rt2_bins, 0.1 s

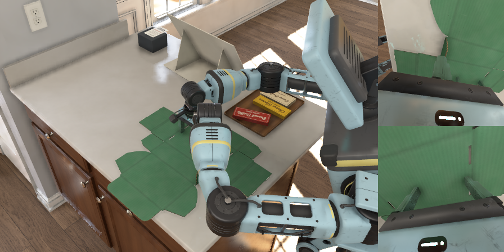R 618 -106 15, 0 0 -100, 91 -41 0, 110. L 510 75 94, 2 -1 -100, 92 -38 2, 0. Base. Camera 283 851 969, 26 -70 -66, -94 -34 0

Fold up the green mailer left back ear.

0 128 128 128 128 128 128 0 128 127 127 128 128 128 174 128 128 128
